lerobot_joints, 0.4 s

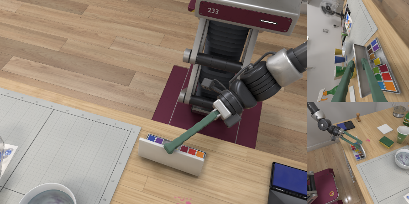R joints -54 79 -45 119 53 -28 107, 595 -46 73, 66 -61 -43, -53 1 -84, 22. Torso joints 229. Camera 957 26 729, -58 -19 -79, -32 95 0
{"j1.pos": -54.3, "j2.pos": 78.7, "j3.pos": -44.6, "j4.pos": 118.9, "j5.pos": 53.1, "j6.pos": -27.5, "j7.pos": 106.9, "grip.pos": 23, "t1.pos": 228.8}

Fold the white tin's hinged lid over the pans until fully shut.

{"j1.pos": -52.3, "j2.pos": 73.5, "j3.pos": -47.9, "j4.pos": 115.8, "j5.pos": 47.8, "j6.pos": -9.4, "j7.pos": 94.3, "grip.pos": 23, "t1.pos": 228.8}
